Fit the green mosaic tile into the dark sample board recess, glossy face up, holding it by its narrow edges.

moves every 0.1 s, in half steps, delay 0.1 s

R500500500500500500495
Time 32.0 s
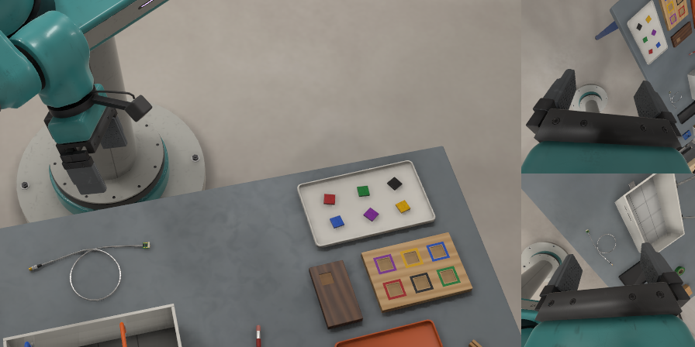C558 R446760411526591467485470406094 L554761508520590462446478419094

R509502502
R524506505500502500495
R546512511501504498500
R565516516500508497495
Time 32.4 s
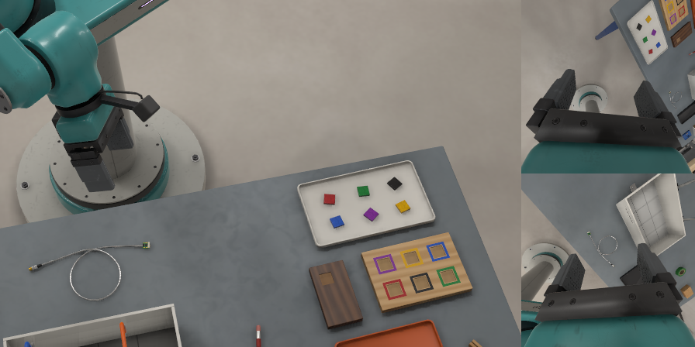C558 R452761412526591467483471406085 L554761508520590462446478419094

R580520521500518494500
R588520523502526491495
R592522522502530489500
R595526521502532489495
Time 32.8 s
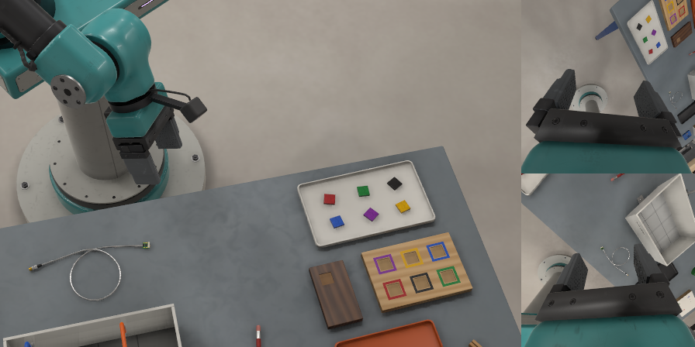C558 R471766417525589463465473410075 L554761508520590462446478419094

R594526523501532490500
R594528523501534490500
R594528523502534489500
R591530523502532489500
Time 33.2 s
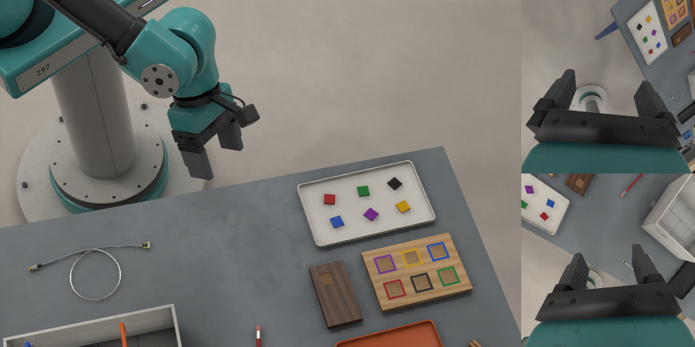C558 R491772422522588458441478422070 L554761508520590462446478419094

R591532523502532489500
R593534524502534489500
R591536523501534490500
R590538522499532489500
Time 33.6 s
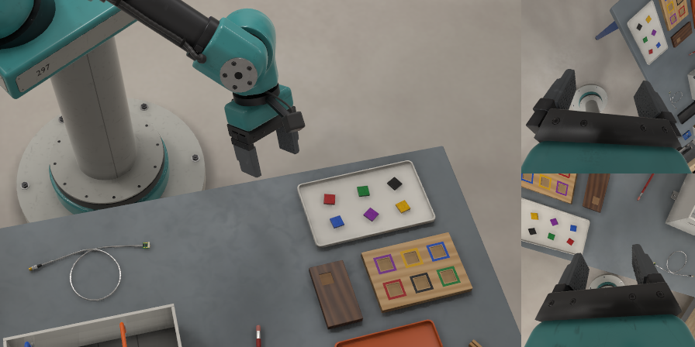C558 R514780427517587454420485442070 L554761508520590462446478419094

R590540522500532487500
R587544522502534489500
R582548521502534489500
R581552522501532490500
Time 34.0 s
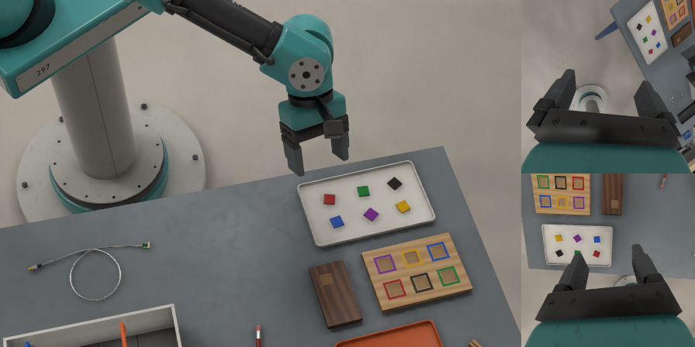C558 R533790432512586451407493464070 L554761508520590462446478419094

R578558523501532490500
R572566517501530490500
R561570515499522492500
R545572512500512494500
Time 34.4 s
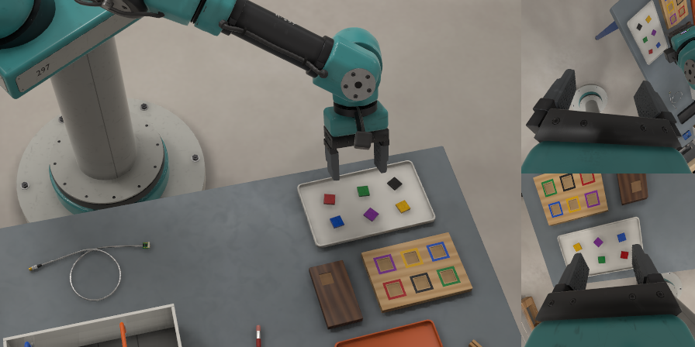C558 R547805436508586449401499483070 L554761508520590462446478419094

R529564506500506497500
R513550503
R504528501
R501510498
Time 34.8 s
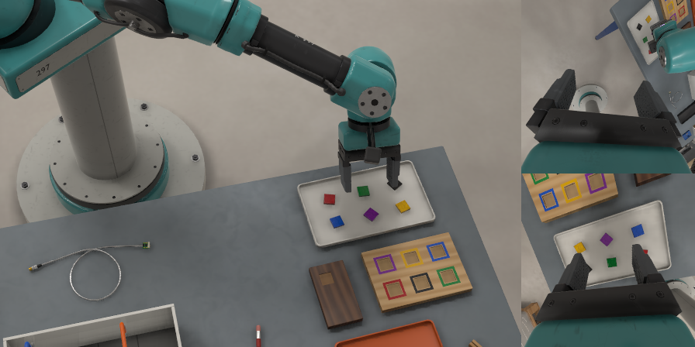C558 R550814437507586449401500485070 L554761508520590462446478419094

R500502500
hold
hold
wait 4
R500510500500500500460
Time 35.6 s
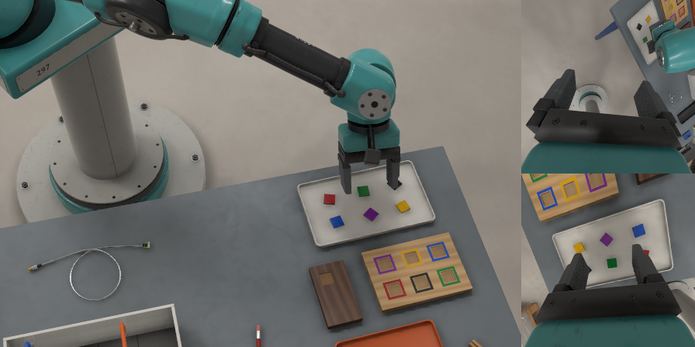C558 R550814437508586449401500485070 L554761508520590462446478419094

R499518502
R499526504
R499528504500502500500
R499528504
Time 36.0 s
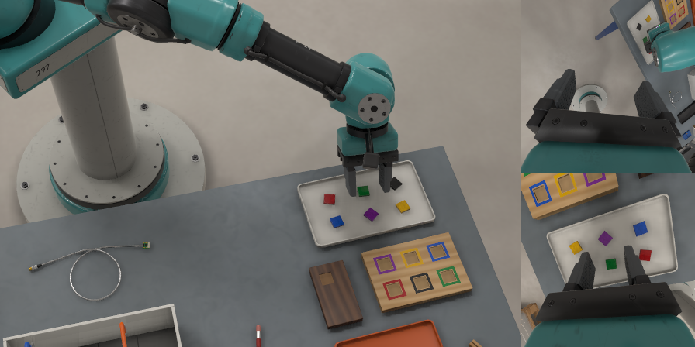C558 R550819438507586449401499485039 L554761508520590462446478419094

R500522503
R500518503
R500512500
R500506500
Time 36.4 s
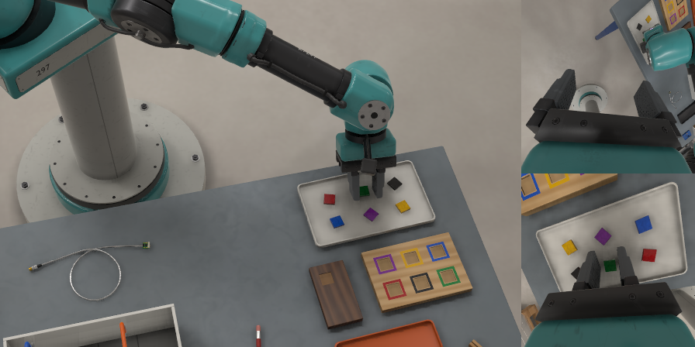C558 R550823438507586449401500486030 L554761508520590462446478419094

R500504500
hold
hold
hold
R500500500500500500470
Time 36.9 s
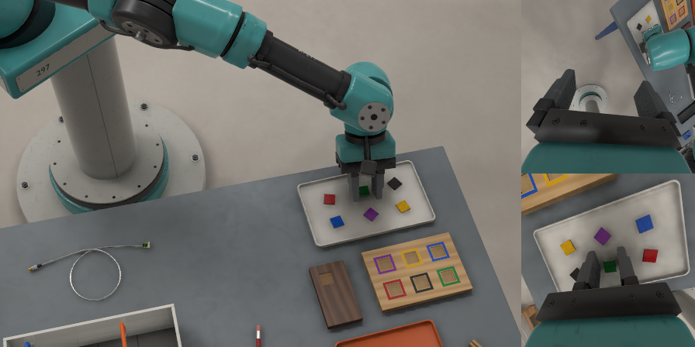C558 R550824438507586449401500486030 L554761508520590462446478419094

hold
hold
hold
hold
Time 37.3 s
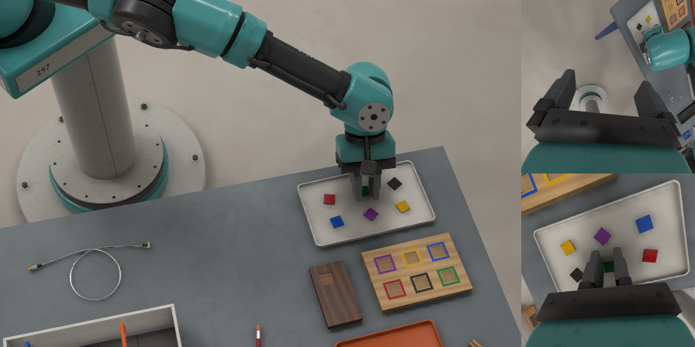C558 R550824438507586449401500486019 L554761508520590462446478419094

hold
R498486499
R495470493
R486454477500498500500
R474450459500496500500
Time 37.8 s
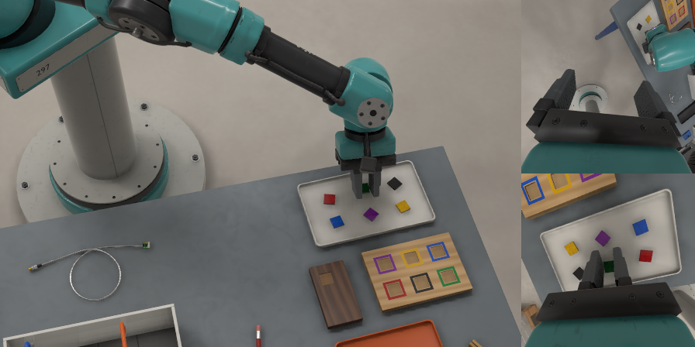C558 R548818436507586449401500485019 L554761508520590462446478419094

R461454438501494498500
R450468420500492500500
R445480408500490500500
R448494410500490500500
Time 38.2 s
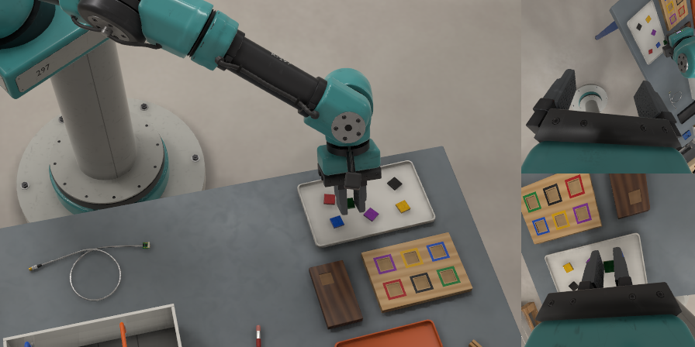C558 R538810420511586450402500479019 L554761508520590462446478419094

R451506416500494500500
R461514426500496500500
R475520449
R488518471
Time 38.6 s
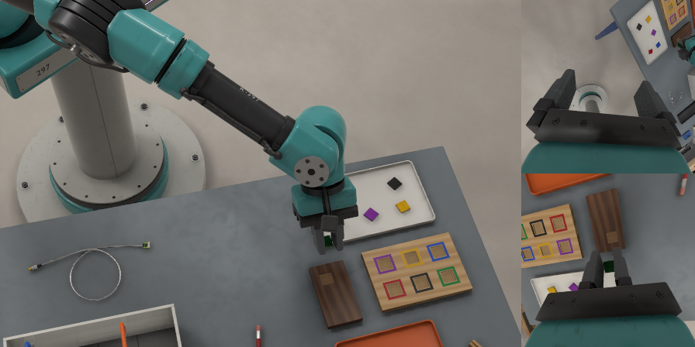C558 R530813403513586450403500476019 L554761508520590462446478419094

R498510487
R498504496
hold
hold
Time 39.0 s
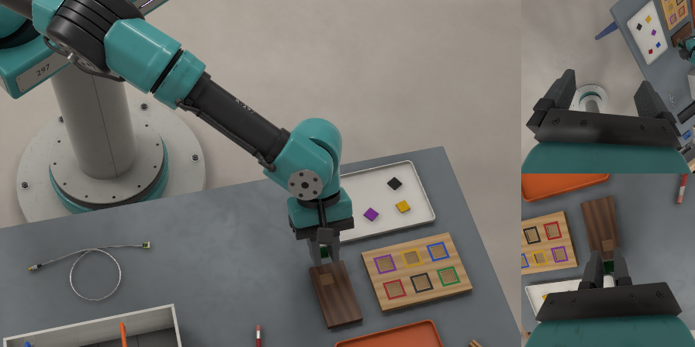C558 R529814402513586450403500476019 L554761508520590462446478419094

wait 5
R502506491500498500500
R506512481
R508516475500498500500
R509518471
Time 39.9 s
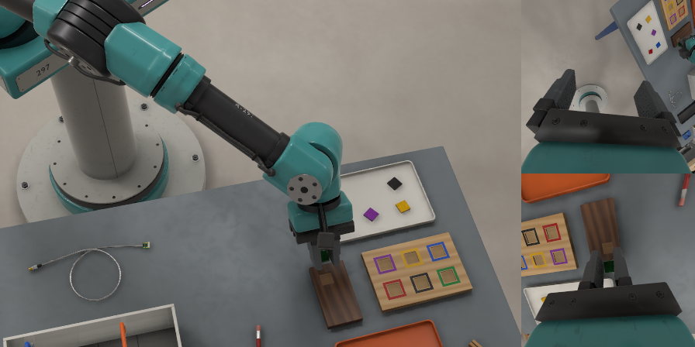C558 R530816400513586450403500475019 L554761508520590462446478419094

R508522472
R507520480
R504514490498498499500
R501510496
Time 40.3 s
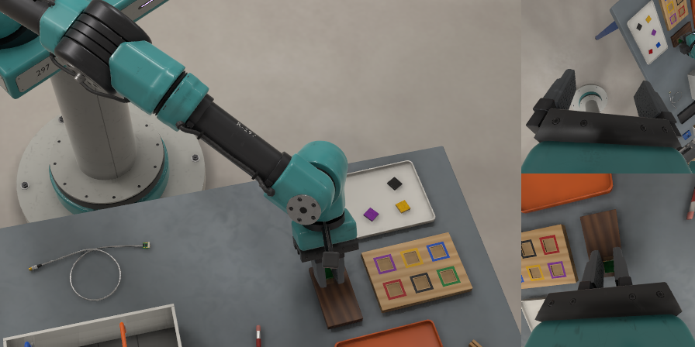C558 R532820395513586451403500474019 L554761508520590462446478419094

R500508497500500500500
R500508500
hold
R500504500
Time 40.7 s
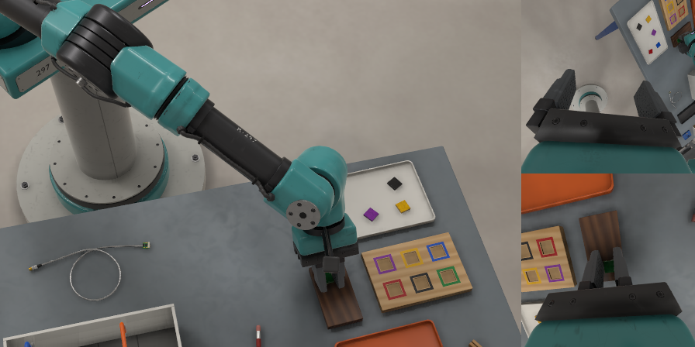C558 R532822394514586450404500474019 L554761508520590462446478419094

hold
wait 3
R500500500500500500510
R500500500500500500508
hold
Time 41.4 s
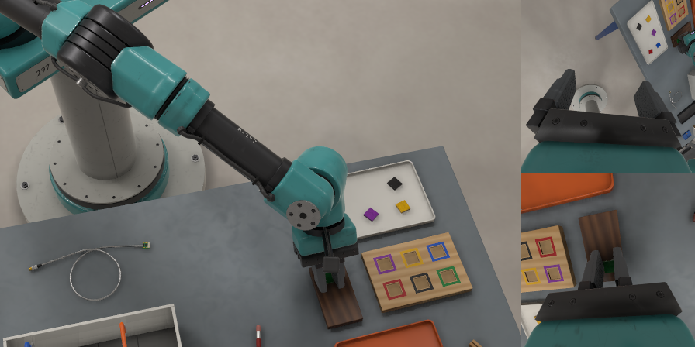C558 R532822394514586450404500474027 L554761508520590462446478419094

hold
R500498500
R500488500
R497474503500500500517
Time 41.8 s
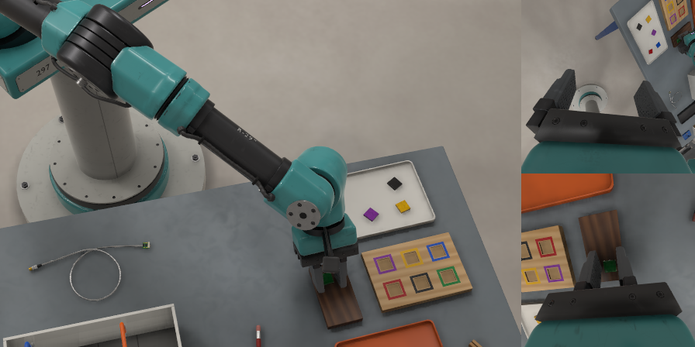C558 R532821394514586450404500474027 L554761508520590462446478419094

R491454508
R484436513500500500532
R473424522
R464418530500500500531
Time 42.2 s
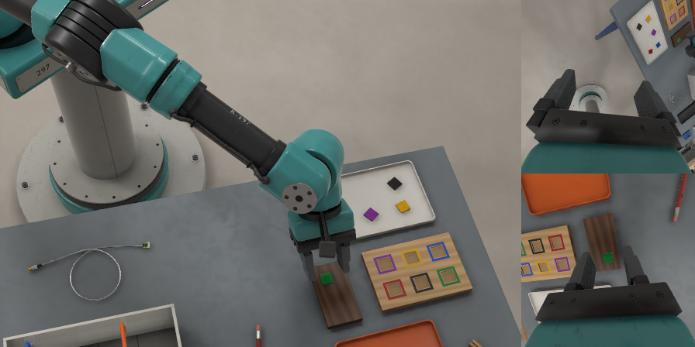C558 R528808397514586450404500474055 L554761508520590462446478419094

R460426531
R461442530502500501530
R469458524
R481474516
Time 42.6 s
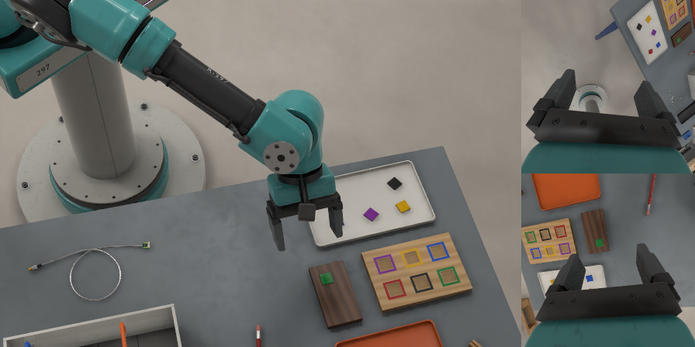C558 R520794404514586450404500473094 L554761508520590462446478419094

hold
R499496502
hold
hold
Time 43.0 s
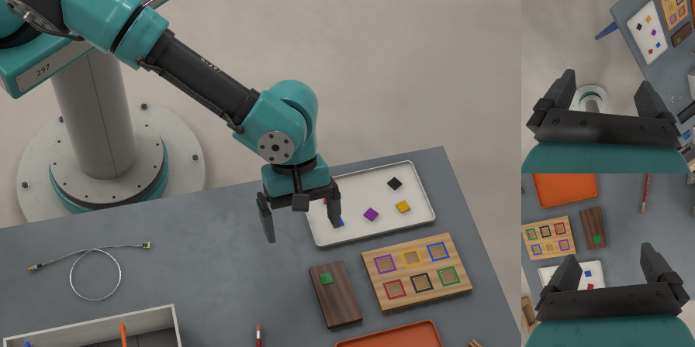C558 R519793404514586450404500473094 L554761508520590462446478419094

hold
hold
hold
hold
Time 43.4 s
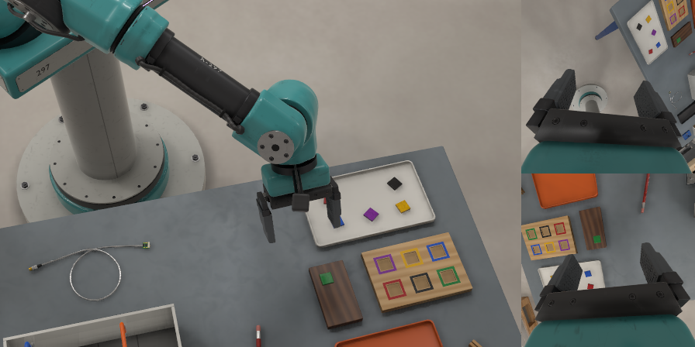C558 R519793404514586450404500473094 L554761508520590462446478419094

hold
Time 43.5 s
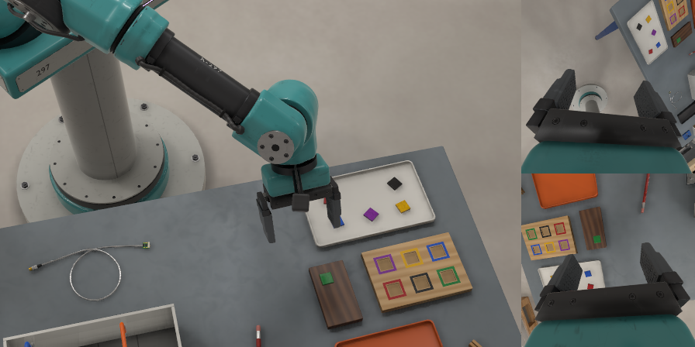C558 R519793404514586450404500473094 L554761508520590462446478419094

hold
hold
hold
hold
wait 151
done
